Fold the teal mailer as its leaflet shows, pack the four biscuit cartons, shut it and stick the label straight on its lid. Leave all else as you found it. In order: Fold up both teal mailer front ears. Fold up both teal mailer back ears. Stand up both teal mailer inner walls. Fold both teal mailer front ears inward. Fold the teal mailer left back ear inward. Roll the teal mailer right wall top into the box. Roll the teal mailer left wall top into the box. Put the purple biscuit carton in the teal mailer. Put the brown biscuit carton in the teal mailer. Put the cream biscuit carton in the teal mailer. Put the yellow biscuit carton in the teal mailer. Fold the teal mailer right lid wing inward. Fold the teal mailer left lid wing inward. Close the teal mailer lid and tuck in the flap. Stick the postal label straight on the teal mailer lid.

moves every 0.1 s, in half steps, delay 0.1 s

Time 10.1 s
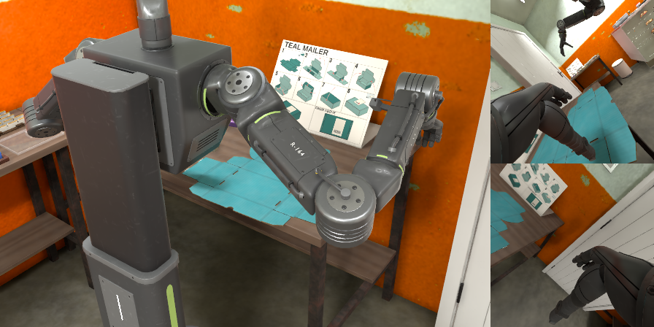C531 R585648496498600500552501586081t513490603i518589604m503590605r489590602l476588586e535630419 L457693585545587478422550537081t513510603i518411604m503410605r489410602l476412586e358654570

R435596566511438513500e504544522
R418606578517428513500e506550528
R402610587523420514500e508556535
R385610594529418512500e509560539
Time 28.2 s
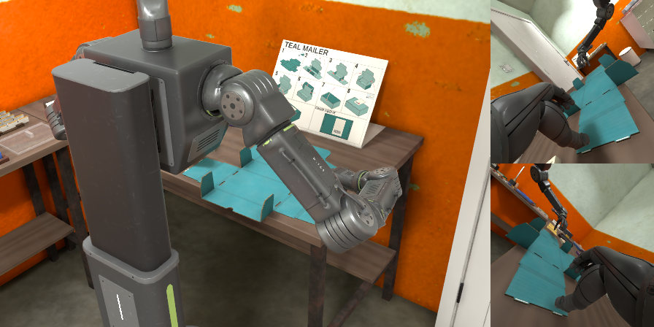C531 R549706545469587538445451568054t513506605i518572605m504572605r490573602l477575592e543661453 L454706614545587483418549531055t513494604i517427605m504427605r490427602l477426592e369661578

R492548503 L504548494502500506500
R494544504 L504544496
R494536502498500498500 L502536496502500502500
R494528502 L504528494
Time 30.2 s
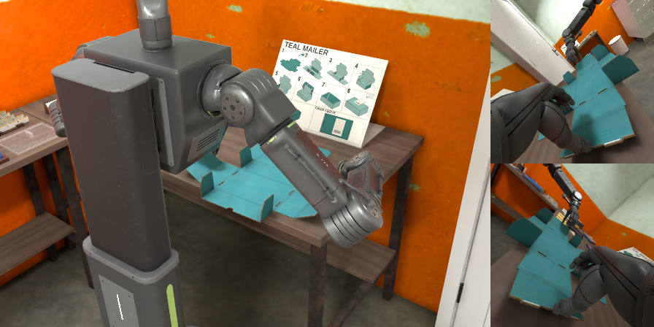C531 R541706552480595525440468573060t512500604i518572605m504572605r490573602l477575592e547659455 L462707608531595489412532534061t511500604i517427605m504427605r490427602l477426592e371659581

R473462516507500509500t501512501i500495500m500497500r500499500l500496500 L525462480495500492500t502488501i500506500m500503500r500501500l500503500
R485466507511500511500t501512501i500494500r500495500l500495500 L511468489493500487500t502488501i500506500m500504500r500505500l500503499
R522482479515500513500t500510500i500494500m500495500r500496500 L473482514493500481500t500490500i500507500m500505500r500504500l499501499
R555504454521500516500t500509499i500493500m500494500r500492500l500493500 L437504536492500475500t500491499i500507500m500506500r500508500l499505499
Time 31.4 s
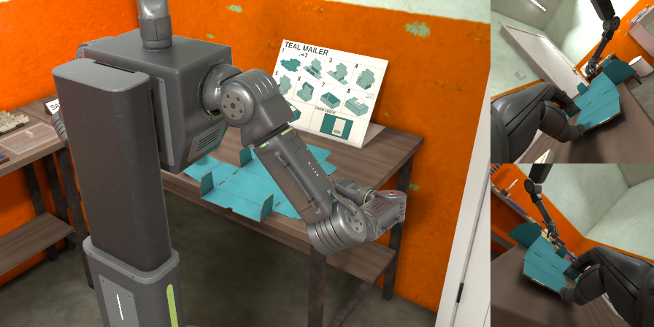C531 R550712543460578549451437560026t513521604i518558605m504560605r490560602l477562592e539666456 L452712614559578478427563528026t513479604i517442605m504440605r490440602l477438592e374665576

Ri500501500 Lt500502500i500499500m500501500
hold
R498498500498500498500t500497500i500503500m500503500r500503500l500503500 L500498498500500504500t499512502i500492501m500495501r500497500l500497500
R496496504492500493500 L504498496503500508500
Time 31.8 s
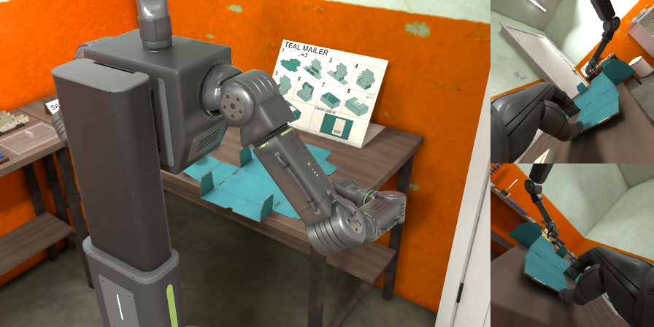C531 R550712543460578549451437560028t513519605i518560605m504560605r490560602l477562592e539666456 L452712614559578478427563528025t513479604i517442605m504441605r490440602l477438592e374665576

R491496507487500489500t500495500i500505500m500504500r500505500l500505500 L508496495507500515500t500506500i500495500m500495500r500495500l500495500
R487494511481500485500t500493500i500506500m500506500r500506500l500506500 L513494493508500523500t500507500i500494500m500493500r500494500l500494500
R485494513479500482500t500495500i500504500m500504500r500504500l500504500 L517494493510500527500t500504500i500496500m500496500r500497500l500497500
R485496513477500482500t500492500i500507500m500507500r500507500l500507500 L519496493510500527500t500507500i500493500m500493500r500493500l500493500
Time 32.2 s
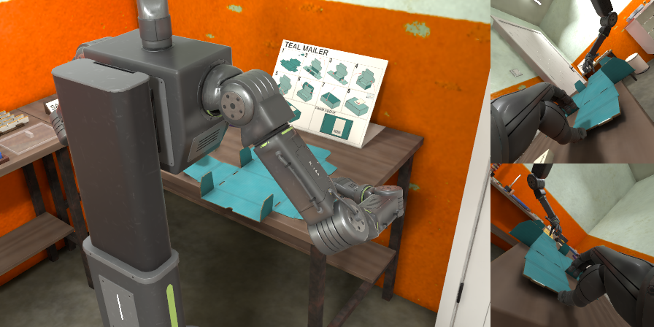C531 R549712544465583543447445565041t513513605i518566605m504566605r490567602l477568592e541664454 L453712614551583480422555530041t512487604i518434605m504434605r490433602l477431592e372662577

R487502511481500483500t500497500i500503500m500503500r500503500l500503500 L517502493510500523500t500504500i500496500m500497500r500497500l500497500
R489508509485500487500t500495500i500504500m500504500r500504500l501502500 L513510493509500519500t500505500i500495500m500495500r500495500l501498500
R487512509489500491500l501502500 L513512491505500514500l500498500
R481510511492500493500i500502500m500502500r500502500 L517510487
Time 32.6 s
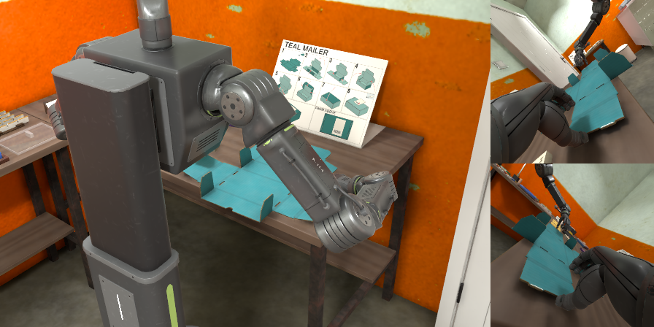C531 R548713546473590533443457570051t513507605i518571605m503571605r490572602l477573592e543662454 L455713613540590485416543532051t512493604i518428605m504429605r490428602l477427592e371661579

R477504514 L521504483502500504500
R475500516498500498500 L523502482502500502500
R479500513 L519500483
R485500509 Lt501498500
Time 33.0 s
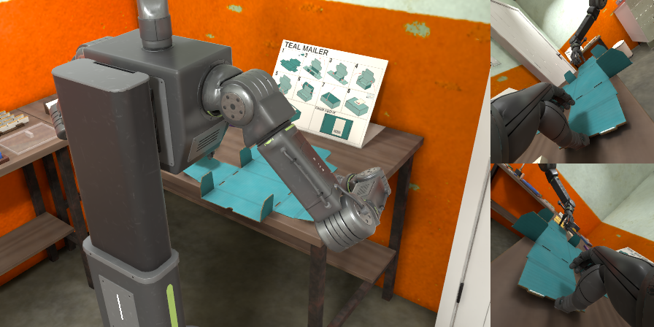C531 R544714548475592530442461571057t512503604i518572605m503572605r490573602l478573592e543663455 L458714611537592486414540533057t511497604i518427605m504427605r490427602l477426592e372661579

R490494505498500498500t501504500 L509494493502500502500t502496500
R490484505494500496500t502507500 L507484492502500506500t503493501
R487476507492500493500t502509500e518482495 L511474491503500508500t503492501
R485470509492500493500t503511500 L513468489503500510500t503491501
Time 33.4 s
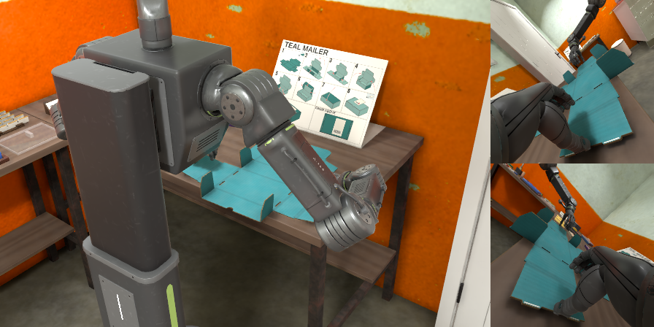C531 R543712550477593529441463572060t511500604i518572605m503572605r490573602l478573592e544662455 L460713610534593487413537533060t511500604i518427605m504427605r490427602l477426592e371660580

R483468509494502496500t503512500 L515466487t504489501
R481468511t503512500 L517466487502500504500t504487501
R479470513t504513500 L519468483t504486500
R477472516t504513500 L521472481t505485500e499490510
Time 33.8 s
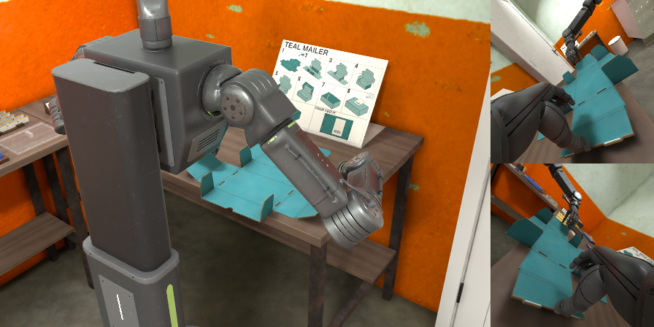C531 R541707551480595525441468574058t511502604i518572605m503572605r490573602l478574592e547659455 L462707608530595489412532534060t511500604i518427605m504427605r490427602l477426592e370658582

R475472516t504514500 L521472481498500498500t505484500
R473470516504498504500t504514500 L524470480496500494500t505484500
R479472511507498509500t502507501i500499500m500499500r500499500l499500500 L517472485495500490500t502494501r500501500l500500499
R492476501511500511500t501509500i500495500m500497500 L503476492493500485500t501492500i500504500m500503500
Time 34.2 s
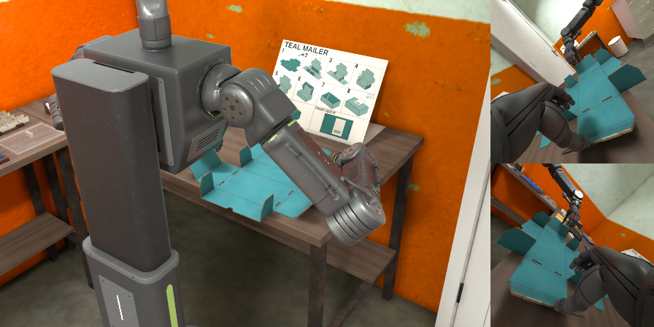C531 R537702554480595525440468573053t513507604i518572605m503572605r490573602l477574592e547659456 L465702606531595489412533534053t513493604i518427605m504427605r490427602l477426592e370657584

R522488479515500513500t500513499i500490500m500494500r500494500l500495500 L475488514491500481500t500487498i500510499m500507499r500506500l500505499
R553506454521500516500t501524495i500484498m500491498r500495500l500496499 L439506536490500475500t501476495i500515498m500509498l500503499
R571530439525500520500t499501500i500498500m500497500l500500499 L420532548488500471500t499500500i500501500m500503500l500500499
R572554441530500524500t499495501i500500501m500496500r500495500l499497498 L420554548486498465500t499505502i500501501m500504501r500505500l500503500
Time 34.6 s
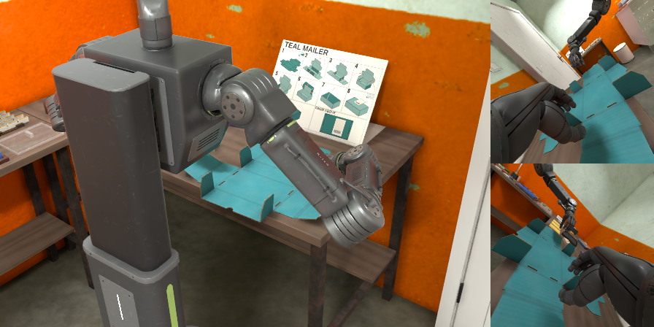C531 R541701550472590533443457570023t514526602i518559604m504565604r490568602l478568593e545659452 L461701608541590484416544533025t514474602i518439604m504435604r490432602l477432592e368657580

R555564454528500524500t499499501i500498501m500499501r500493500l499494499 L437564538488498465500t499506502i500502501m500503501r500505500l500504500
R534560468525500520500t500499501i500498500r500498500l500501500 L460560523490498469500i500504500m500504500r500505500
R515544483517500513500i500498499r500496500l500498500 L479542511493500479500t500497500i500502500m500501500r500504500l500505500
R505524490m500496500l500497500 L492524501t501488498i500505499m500503500
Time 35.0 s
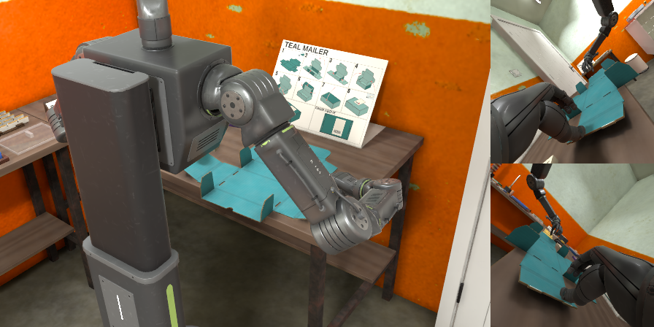C531 R550710544461580547450439562028t513521604i518560605m504564605r490563602l477566592e539665455 L452710614557579478426561528030t513481604i518440605m504438605r490438602l477435592e373664576

Lt500499500i500501500m500501500
Rt500499500i500500501 Lt500503500m500502500
hold
Li500499500
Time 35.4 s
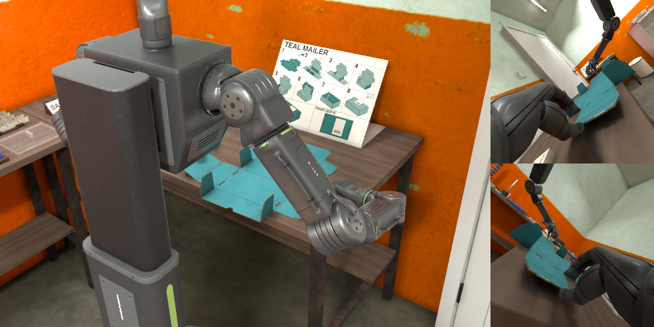C531 R550712543460578549451437560028t513519605i518560605m504560605r490560602l476562592e539666456 L451712614559578477428563528026t513479604i518441605m504440605r490440602l477438592e374665576

R500502500t500501500i500499500r500499500l500499500 L500500500r500501500l500501500
R500512500502492500500m500499500e513498515 L498512498500508498500t500496500i500502500m500501500e509498517
R498524500502486502500t500503500i500495500m500497500r500497500l500497500e524496530 L500522496498514498500t500499500i500502500m500502500r500502500e520496529
R494528504502484502500t500505500i500495500m500495500r500495500l500495500e524496534 L505528492498516498500t500496500i500504500m500505500r500505500l500505500e524498530
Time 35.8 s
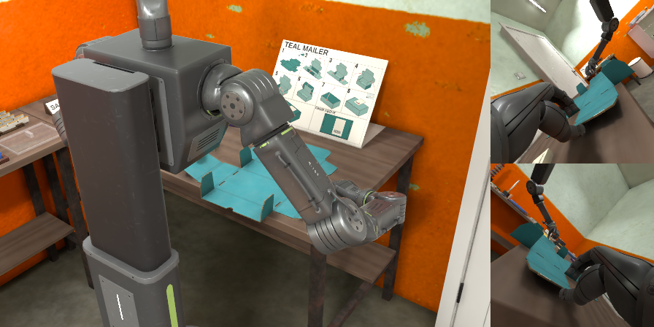C531 R550714543458577548449436558025t513520605i518558606m504558605r490558602l476561592e540666458 L451714614559577475429564530024t513478604i518442605m504441605r490441602l477439592e375664578

R487526507502488502500t500508500i500493500m500493500r500495500l500493500e516498529 L511526489500512498500t500494500i500507500m500507500r500508500l500507500e523500522
R483520509t500505500i500493500r500495500e509500517 L513518485t500491500i500505500m500505500r500505500l500507500e513500513
R481512507t500505500m500495500r500495500l501494500e505498508 L511512485t500497500i500505500m500505500r500505500l500506500e505498508
R488506503t500503499i500497499m500499500r500495500 L509506491500500500500t500497500i500504500m500505500r500504500
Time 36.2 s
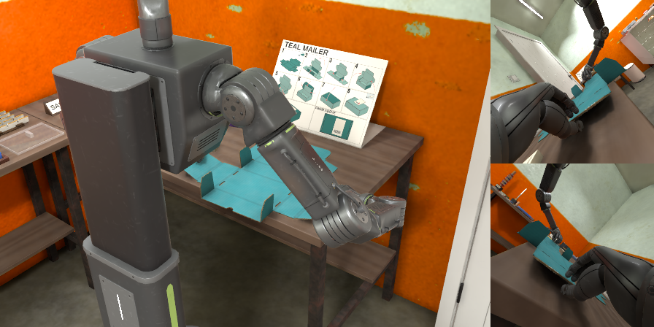C531 R548718544455576546447435555011t513527605i518550606m504551605r490552602l476553592e543665462 L453717612558577472431564534011t513472604i518448605m504448605r490448602l477447592e378664581

Rt501513496i500492497m500496499 L504502494t500497499i500503499m500501499
Rt502522491i499488495m500494497 Lt501486495i500507497m500503498
Rt503527486i499484493m500492496r500495500l500495500 Lt502482493i500509496m500504498r500504500l500504500
Ri499484492m500491496r500494500 Lt503476489i499513495m500507498r500506498
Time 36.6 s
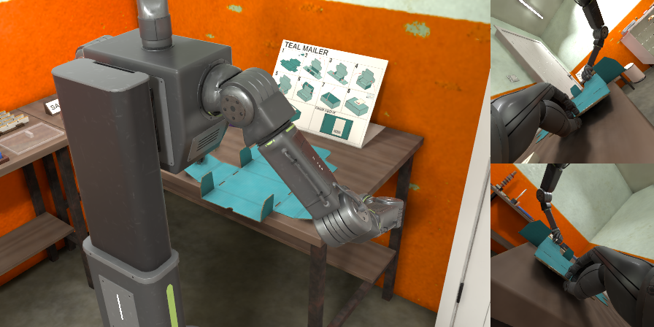C531 R547718545455576546447435555002t513534603i518547605m503550605r490549603l477550592e543665462 L454718612558576472431564533002t513467603i518453604m504450604r490451603l477450592e378664581

Rr500494497 L498500498t503475487i499514494m500508497
R498502498i498484493r501492496 Lr501507497
Lm501509496l500501500
Rr501494497
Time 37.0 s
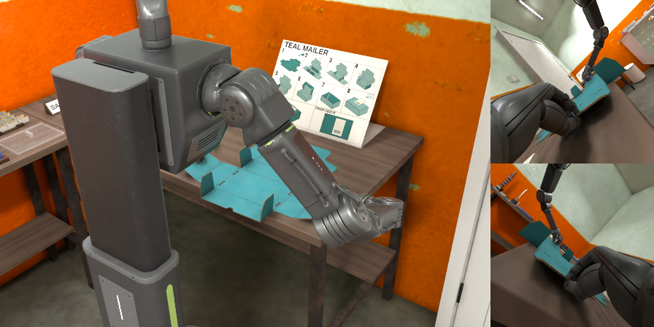C531 R547718545455576547447435554001t512534603i515546605m503550605r489548603l477546592e543665462 L454717612559576472432565533001t513466603i519454604m504450605r490451603l477453592e378664581

R500500500496500498500
R496488504490500493500
R489474509485498485500
R481464515475496478500
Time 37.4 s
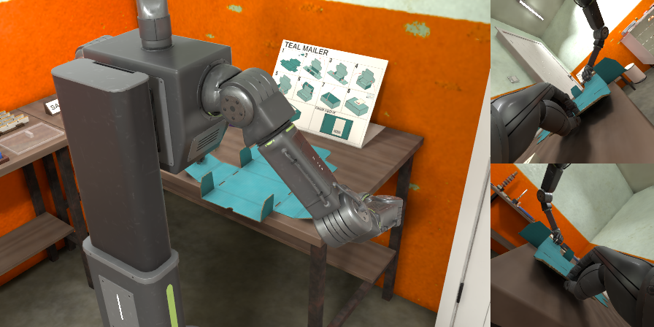C531 R546716545457578544445438556000t512534603i514546604m503549605r489548602l477546592e544664460 L454717612559576472432565533001t513466603i519454604m504451604r490451603l477454592e378664581

R475462518470494472500
R471464520468494468500
R466468522468494466500m501495497r501496498l500498499
R464474524468494466500
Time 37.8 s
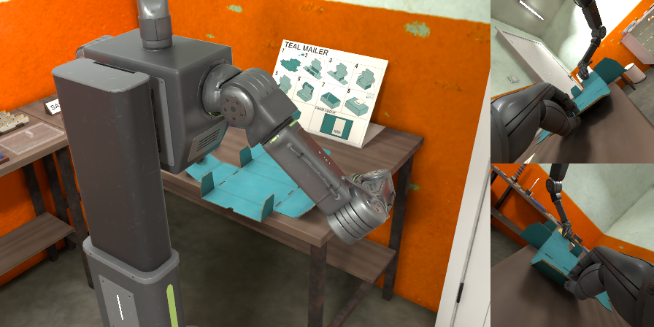C531 R543711548470591528433459562000t511534602i514544604m503547604r489547602l477546592e550658457 L454717612559576472432565533001t513466603i519454604m504451604r490452603l477454592e378664581

R462480525468494466500
R460486527470494466500
R460492529472496468500t504521490i502488494m500498499r500498499l499498500
R462496529478498474500t504515494i502491496m500499500r500499500
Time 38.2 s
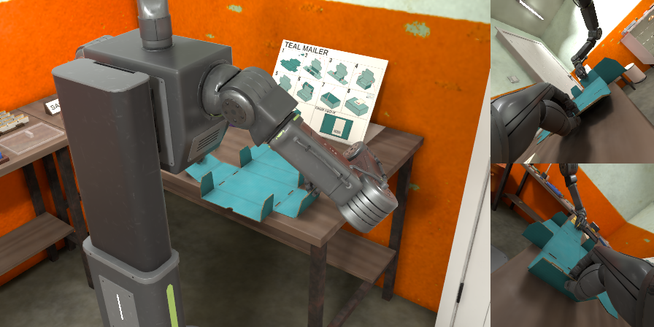C531 R537709551488599511425484564000t512534602i514544604m504546603r490547601l477548592e555654462 L454717612559576472432565533001t513465603i519454604m504451604r490452603l477454592e378664581

R464500528483500481500t502509496i502494497m500500501l499498500
R468504524t501503499i500498499m500499500r500499500l500498499
R471506520496502498500t500501499i499501500m500500499r500500499l500499499
R475508518502502504500t500501499i499502500m500501499r500501500l499501500 Lt504477488m499509496
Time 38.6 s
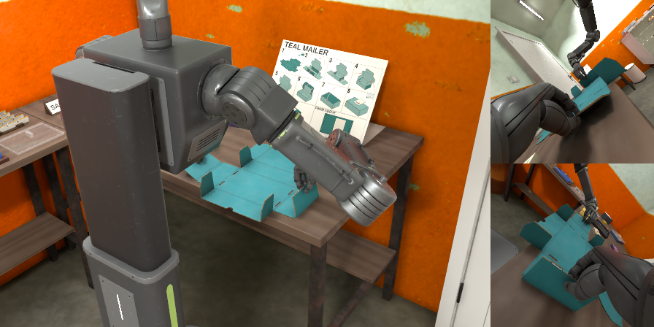C531 R533709555497600503424495565001t511531603i515544604m504546604r490547601l478550593e555656468 L454717612559576472432565533001t513465603i519454604m504451604r490452603l477454592e378664581

R477508516507502509500t500502499r500501500l499499499
R479510515511500513500t500502499i499502500m500502500r500502500l499500500
R481512513513500515500t500500499i499504500m500505500r500504500l500500499 L500502498500500504500
R483516513519500521500t501494500i500511501m500510501r500510500l500508499 L504490494503502510500
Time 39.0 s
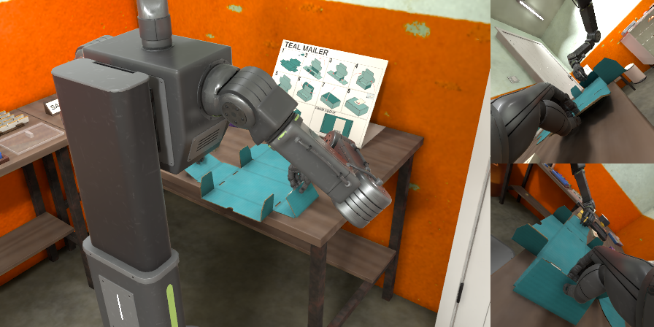C531 R529710558491599508425488565007t511528603i514547604m504549603r490550602l477551592e553658468 L454717612559576472432565534001t513466603i519454604m503451604r490452602l477454592e378664581

R483520511522500526500t501495501i501507501m500505501r500507500l500507499 L511478491509502519500
R485524507526500530500t502492502i501508501m500506502r500507500l500508500 L519466485514504529500
R490528503528500532500t502493501i502505500r500503500 L525462480517506537500
R494526500524500528500t502493501i502504500 L532462476519506541500t504476487i498513494m501509495l500501500
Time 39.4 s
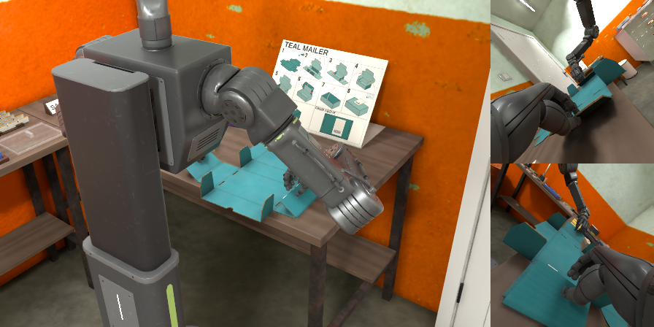C531 R526714560476595520428468562024t512521604i516557605m504557605r490559602l477560592e548663467 L456713610547585476425553539000t513466603i519455604m503453604r490453602l477454592e373660583

R500524498519502521500 L534468474521506542500
R500514498511502513500m500501500 L536474474521506542500t504475487m501508496l501503499
L536480472523506540500m501507497
Rt501499501 L538486473521506540500
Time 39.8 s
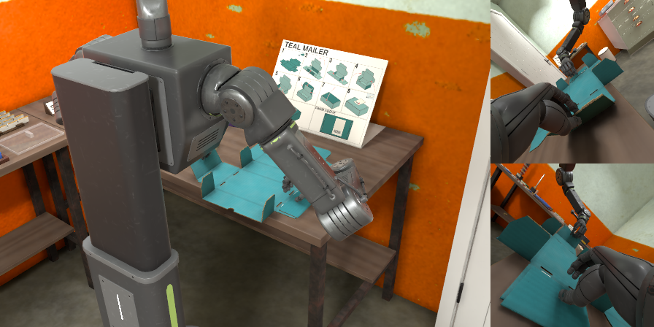C531 R526716560467590528432456559029t513517604i517559605m504558605r490559602l477561592e544666467 L461709607525596486417528548000t514466603i519456604m503454603r490454602l477454592e372654589

Rt501500501 L538492473521504538500t502480491i498509496m501504498r500504498l500502499
L538498473518502529500t501493498i499503499m500501499r500501500l500501500
Rt501501500 L538502475513500521500t500501500i500499500m500499500r500499500l500501500
L534504476i500498500m499498500r500498500l500499500
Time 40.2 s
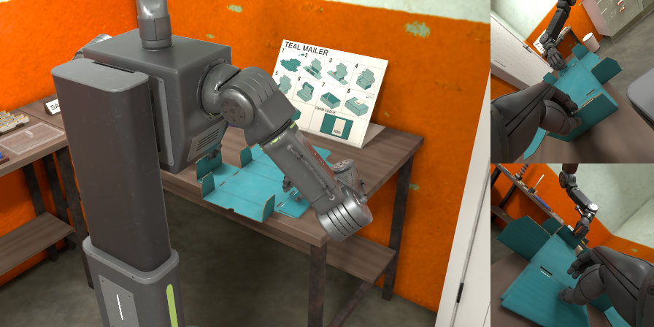C531 R526716560467590529432456559027t513519605i517559605m504559605r490559602l477561592e545666467 L466709603507600497415507552000t514468604i519456604m504454603r490453602l477452593e377653593

L529506480t500498499i500499500m499500500r500500499l500501499
L523508484496500496500t500498499m500499500r500499500l500501500
L521508483495500492500t500500499i501497500m500497500r500497500l500499499
Rt500500501 L519510483491500487500t500505500i500492501m500492501r500491501l498491499
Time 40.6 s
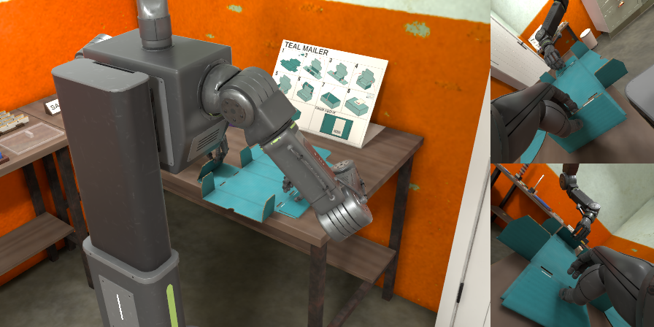C531 R526716560467590529432456559026t513520605i517559605m504559605r490559602l477561592e544666467 L470709600506600496415507551006t514472604i520455604m503453603r490452601l478450593e380656593

L519512485491500483500t499502500i499494501m500496501r500495501l498491499
Rt499500500 L517516487486500477500t499507500i499491501m500493501r500493500l500491499
L515520487484500471500i499495501m500496501r500497500l501497500
L511526491480498465500t499507501i499494501m500495501r500495500l501498500
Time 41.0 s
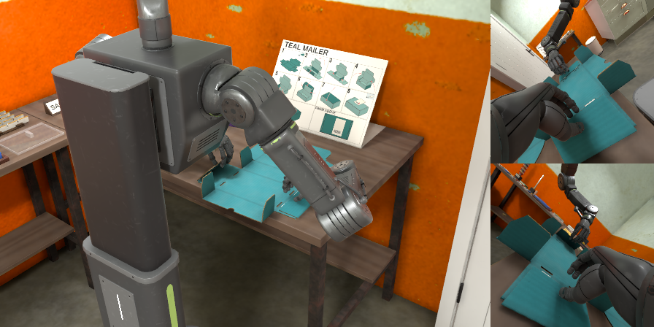C531 R526716560467590529432456559025t513521605i517559605m504559605r490559602l477561592e544666467 L474712597517598489416520551020t513478604i519445605m503445605r490444602l477440591e381659590

Rt499498500 L507528492479498462500t499506501i499497500r500497500l500499500
L502528498482498469500m500498500
L500522498486500475500e510522479
L500516500
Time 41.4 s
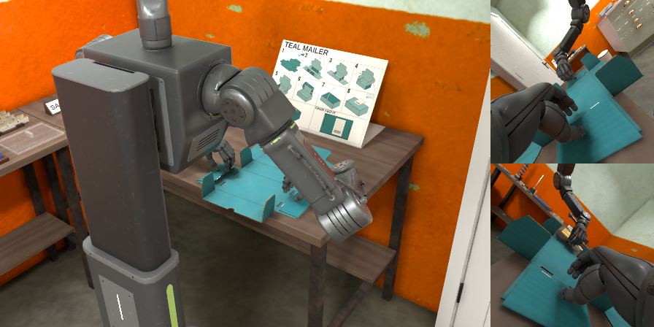C531 R526716560467590529432456559026t513520605i517559605m504559605r490559602l477561592e544666467 L475715596534592479421540547027t512481604i518442605m503442605r490441602l477439592e382663585

R500500498t499498500 L498506500497498492500i500499500m500499500
R508486495502508500500e507490484 L492488505498490496500
R519468487504518502500t499496500i501502501m500502500r500501500l499502500e513480463 L481470513498482496500t499503500i500498500m500498500r500499500l500499500
R540446473504526502500 L462446527498474494500
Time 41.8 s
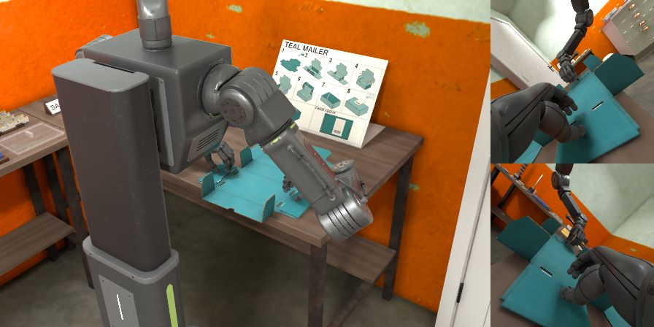C531 R527714560468590531435455561026t513520604i517559605m504559605r490560602l477561592e545664465 L475714597539590479421544543028t513481604i518441605m503441605r490441602l477439591e380663584

R553430460504528502500t499494500i500502500m500502500r500502500l500502500 L447430538498472494500t499505500i500498500m500498500r500498500l500498500
R553420460498520498500l500501500 L447420538502478502500
R540420469490512493500t500497500i500502500m500502500r500503500l500502500 L460420527503488510500t500501500
R523436482485500487500t501500500m500502500 L492434497505496516500t501493500i500503500m500502500
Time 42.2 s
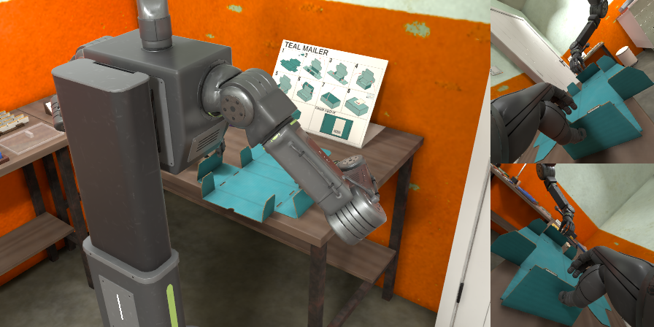C531 R535703554472590534443456569034t512515604i517561605m503561605r489562602l477563592e550656455 L467703603541590485416544532034t512486604i518439605m503439605r490439602l477437592e369655585

R509458491483492485500t501499500i500503500m500504500r500503500l500503500 L522454466505500516500t501497500i500502500r500502500l500502500
R499484492483482485500i500503500m500503500 L551476429503500512500t501496500m500501500
R495502488483478485500i500503500r500502500l500503500 L567490406504500506500t501487497i500506499m501504499r500504500l500504500
R495510486485474485500t500498500i500503500m500502500r500503500l500503500 L576500395502500504500t500496500i500503500m500503500
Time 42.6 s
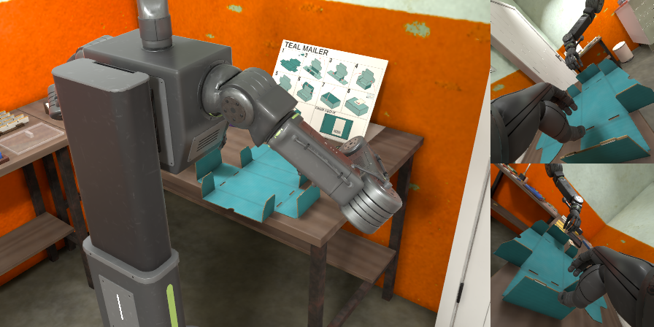C531 R536698552478595523435468569038t513514604i518565605m503565605r489565602l477567592e555651456 L473698595533593487413536533024t513478604i518442605m503441605r490441602l477439592e369652588

R497514486487474485500t500498500m500502500 L576502395502500502500t500494499i500504500r500503500l500503500
R497512490489478489500t500497500i500502500m500502500r500502500l500502500 L565502410t499503502i500500501
R499508492491484491500t500498500 L549500429t500496500i500502500m500501500
Rm500501500 L529500456500500500500t501486496i499508498m500505499
